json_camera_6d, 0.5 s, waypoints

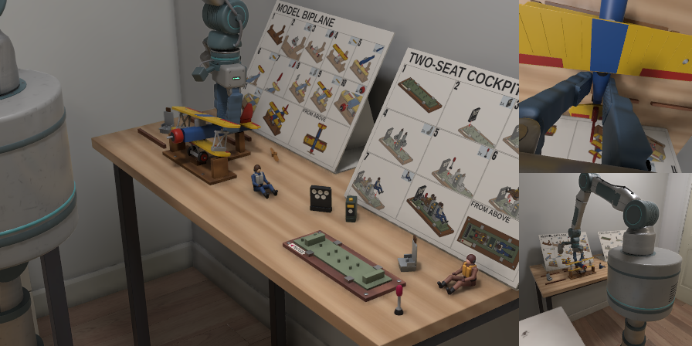R -76 -103 1920, -2 93 36, -43 -33 84, 22. Base. Camera 726, -4 -92 -39
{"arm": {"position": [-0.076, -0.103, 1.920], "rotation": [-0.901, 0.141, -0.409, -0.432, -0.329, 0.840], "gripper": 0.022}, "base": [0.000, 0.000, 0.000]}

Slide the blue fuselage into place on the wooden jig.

{"arm": {"position": [-0.079, -0.100, 1.919], "rotation": [-0.901, 0.148, -0.407, -0.433, -0.337, 0.836], "gripper": 0.020}, "base": [0.000, 0.000, 0.000]}
